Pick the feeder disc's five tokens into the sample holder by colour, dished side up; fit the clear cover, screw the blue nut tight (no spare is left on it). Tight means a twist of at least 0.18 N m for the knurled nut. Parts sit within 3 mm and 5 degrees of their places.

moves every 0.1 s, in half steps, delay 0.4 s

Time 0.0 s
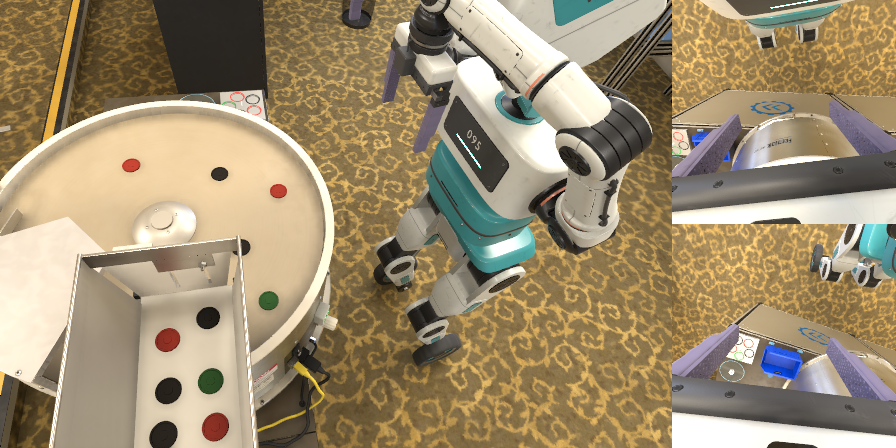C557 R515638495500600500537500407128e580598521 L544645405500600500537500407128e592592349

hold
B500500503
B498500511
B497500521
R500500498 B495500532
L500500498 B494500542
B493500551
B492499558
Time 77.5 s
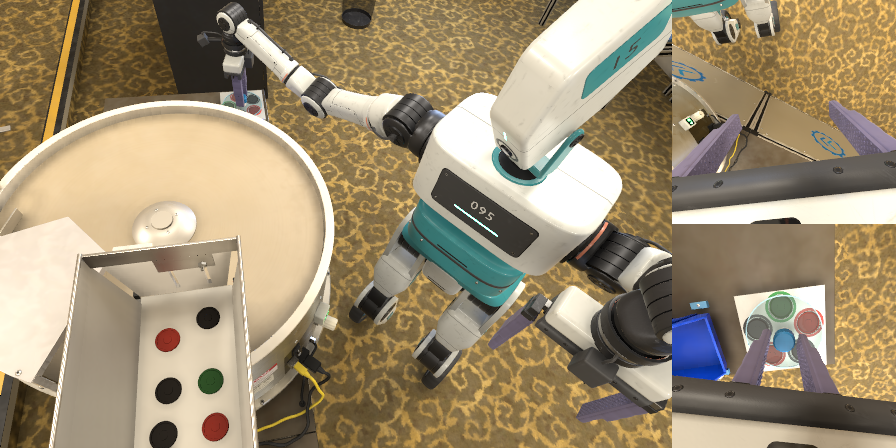C557 R447733511500600500508500600038e506693474 L581645287500600500573500432128e651605285

R500500500500396502500e518490521
R500498500500396502500
R500498500500396500500
R500500500500396500500
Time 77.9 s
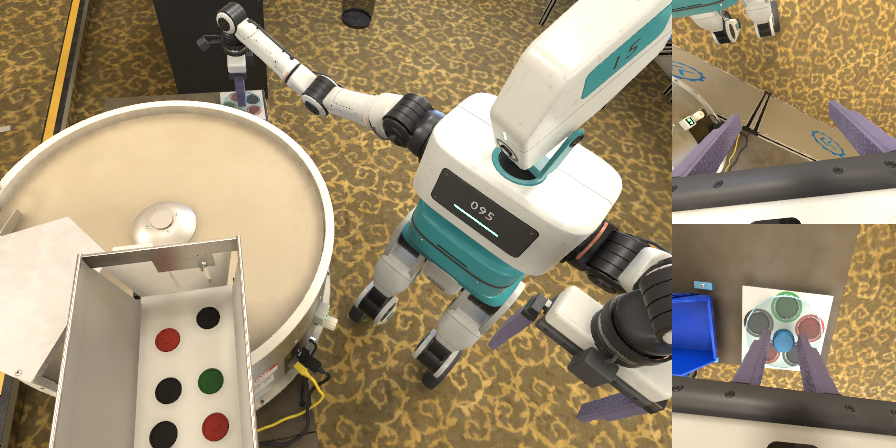C557 R447733511500600500476500597038e507693475 L581645287500600500573500432128e651605285

R500500500500396500500
R500500500500394500500e514484518
R500500500500394500500
R500500500500396500500
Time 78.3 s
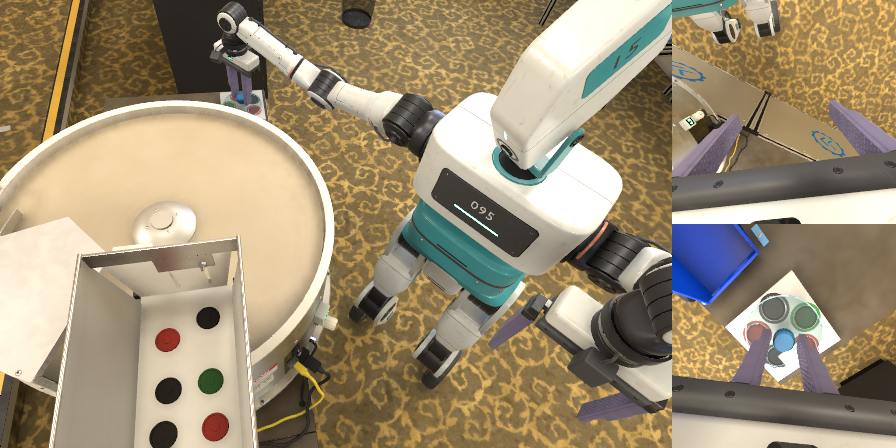C557 R447733511500600500414500551038e510690479 L581645287500600500573500432128e651605285

R498500500500396500500
R500500500500396500500
R500500500500396500500
R500500500500396500500
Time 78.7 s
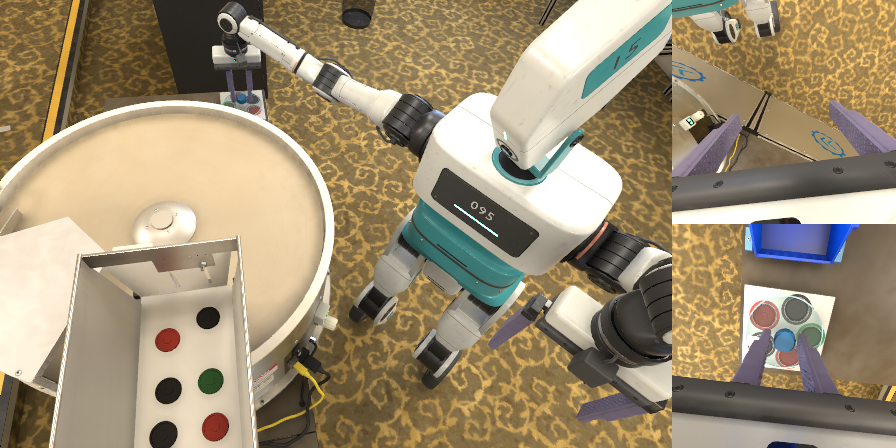C557 R447733511500600500404500473038e513687483 L581645287500600500573500432128e651605285

R500500500500396500500e509482512
R500500500500396500500
R500500500500394500500
R500500500500394500500
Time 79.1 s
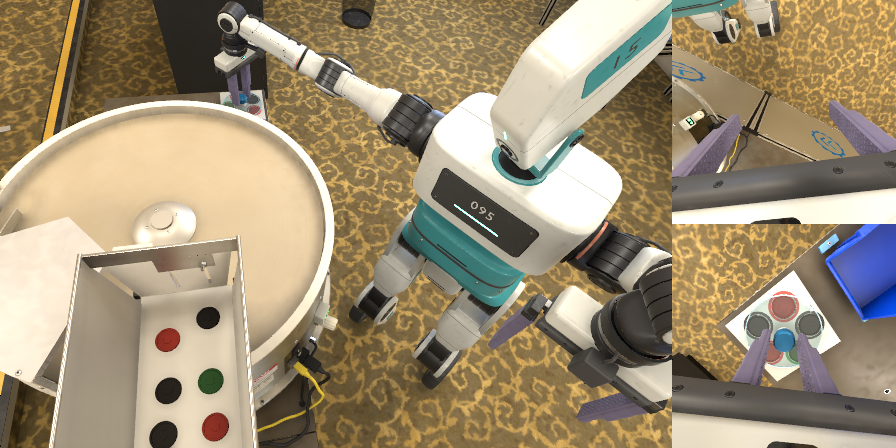C557 R447733511500600500452500413038e515685485 L581645287500600500573500432128e651605285

R500500500500396500500
R500500500500396502500
R500500500500396502500
R500500500500396500500
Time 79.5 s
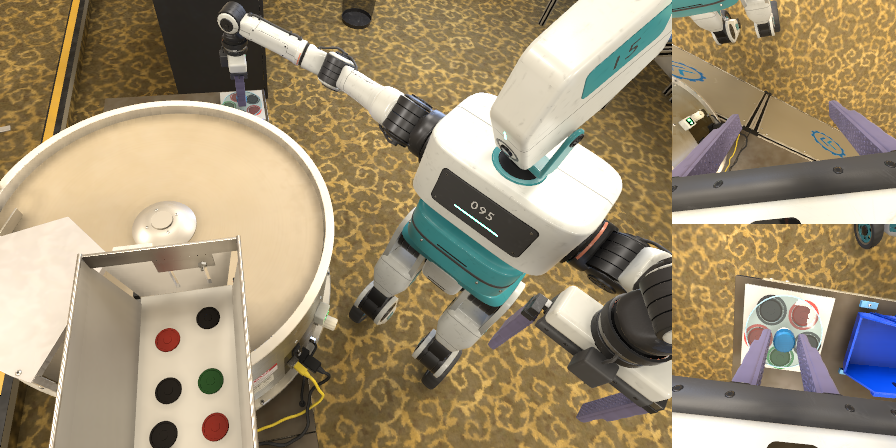C557 R447733511500600500529500404038e516682487 L581645287500600500573500432128e651605285

R500500500502396500500
R500500500502394500500
R500500500500394500500e502502499
R500500500500396500500
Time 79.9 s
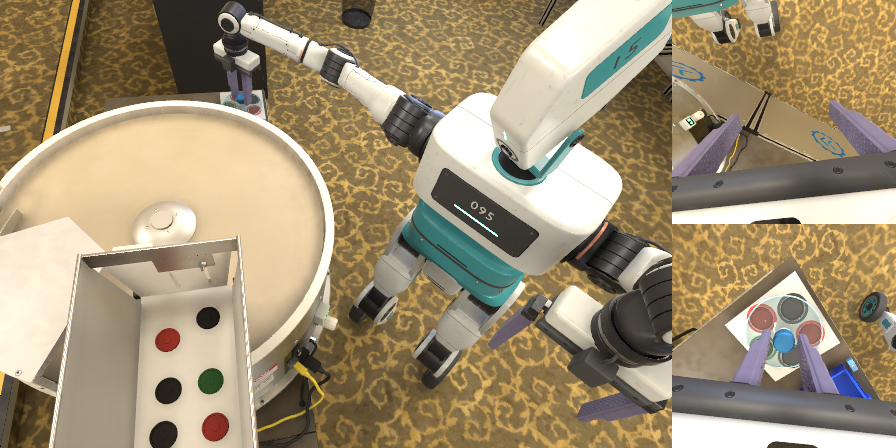C557 R447733511500600499589500454038e517680488 L581645287500600500573500432128e651605285

R500500500500396500500
R500500500500420500500
R500500500500462502500
R500500500
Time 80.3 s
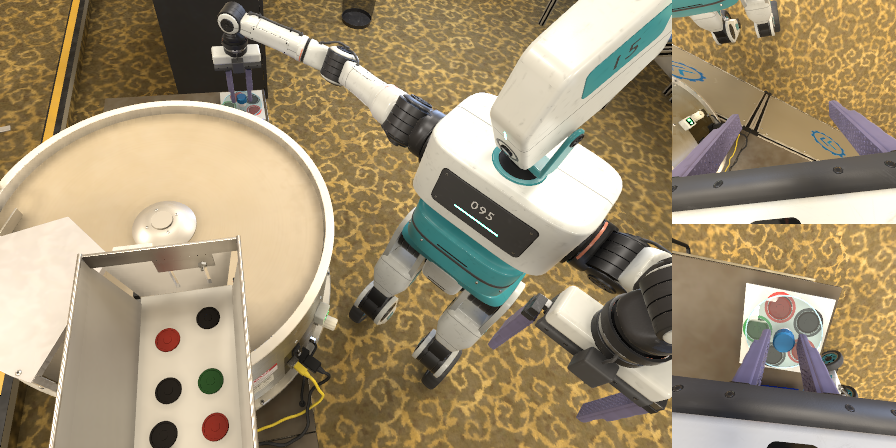C557 R447733511500600500595500531038e517678489 L581645287500600500573500432128e651605285

R500500500500500500500
hold
R500500500500500500462
hold
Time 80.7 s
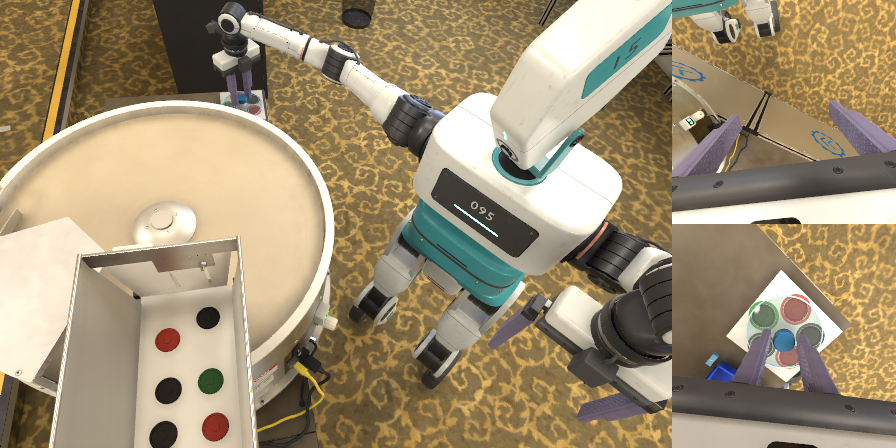C557 R447733511500600500571500571038e518678489 L581645287500600500573500432128e651605285

hold
hold
hold
hold
R500500500500524500500
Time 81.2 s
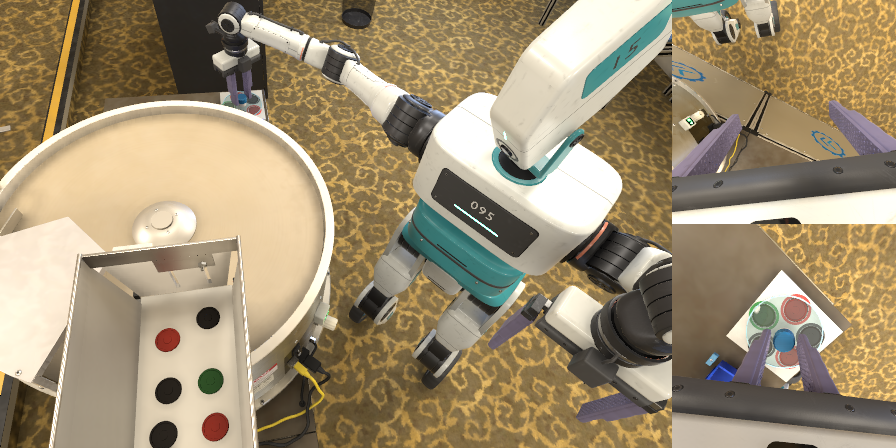C557 R447733511500600500571500571038e518678489 L581645287500600500573500432128e651605285

R500500500500566500500
R500500500498594500500
R500500500498604500500
R500500500500604500500
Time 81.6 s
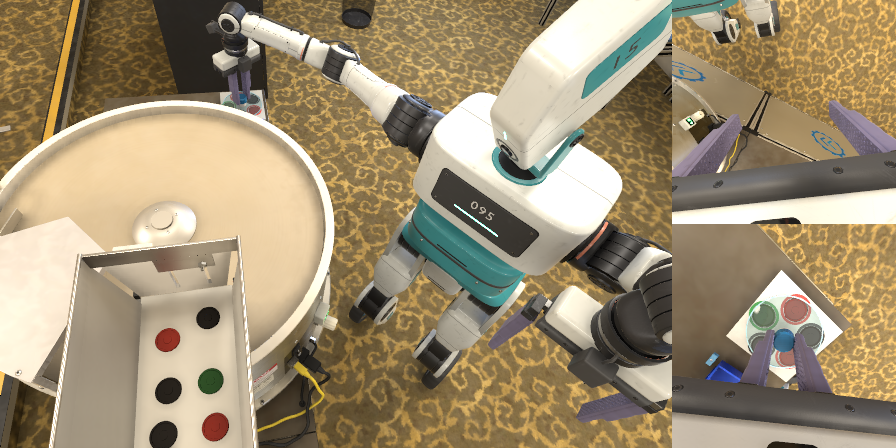C557 R447733511500600500572500569028e518678489 L581645287500600500573500432128e651605285

R500500500500604500500
R500500500498604500500
R500500500500604500500
R500500500500604500500
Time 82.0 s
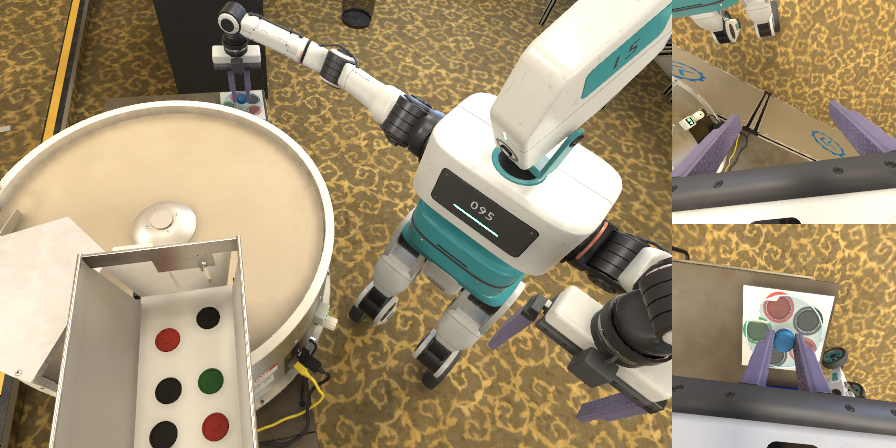C557 R447733511500600500600500506028e517680488 L581645287500600500573500432128e651605285

R500500500498606500500
R500500500498606500500
R500500500498604500500
R500500500498604500500
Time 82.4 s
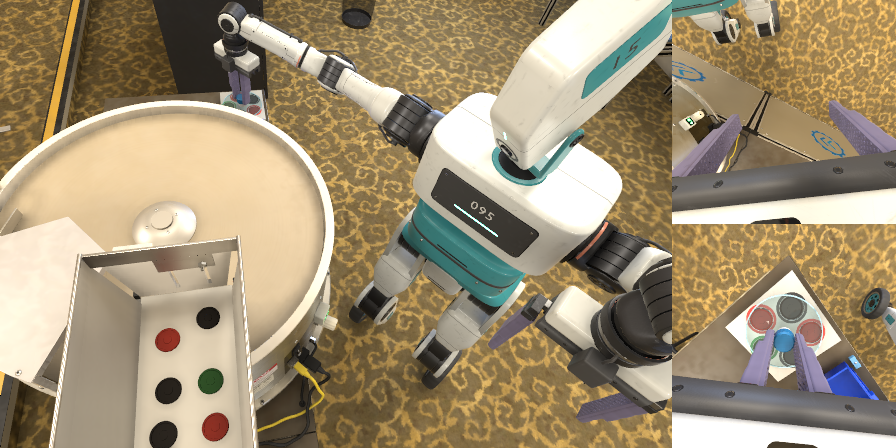C557 R447733511500600500575500434028e516683486 L581645287500600500573500432128e651605285

R500500500498604500500
R500500500498604500500
R500500500498604500500e492506490
R500500500498604500500
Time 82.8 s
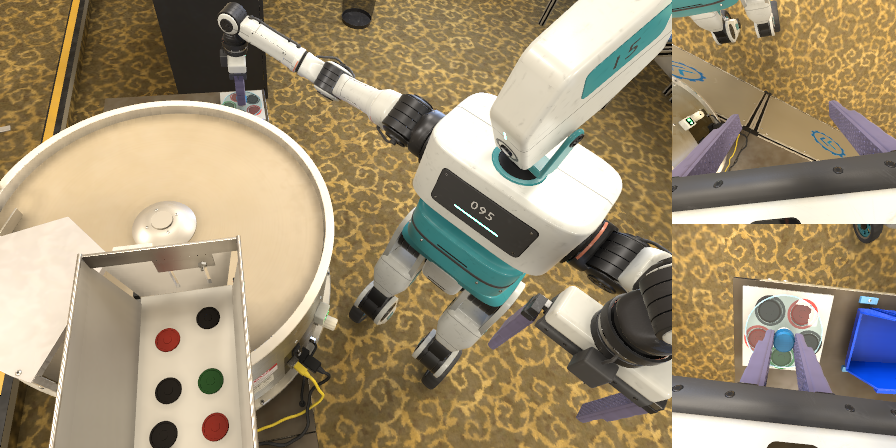C557 R447733511500600500504500400028e514687484 L581645287500600500573500432128e651605285

R500500500498604501500
R500500500498604501500
R500498500498604501500
R500498500500604502500
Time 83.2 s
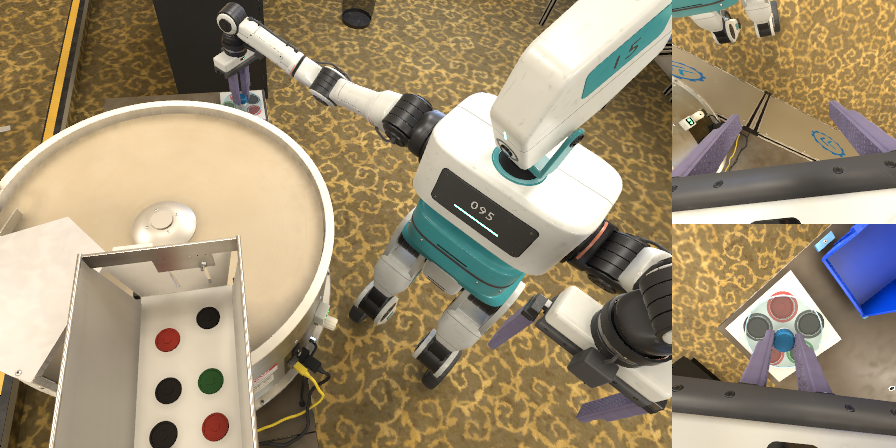C557 R447733511500600501432501427028e512689481 L581645287500600500573500432128e651605285

R500498500500604500500
R500498500500604500500e491508488
R500498500500604500500e497504495
R500498500500604500500e502500500
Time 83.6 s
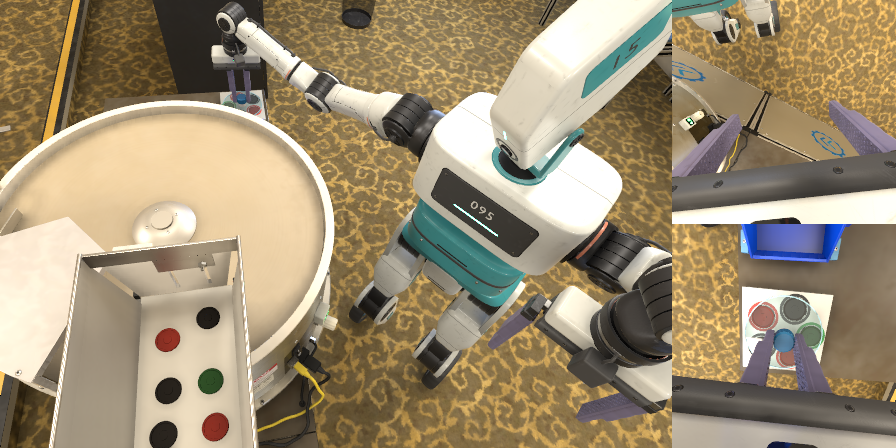C557 R447733511500600500400500497028e509691477 L581645287500600500573500432128e651605285

R500498500500606500500e502500500
R500498500500606500500e500500500
R500498500500604500500e500500500
R500498500500580500500
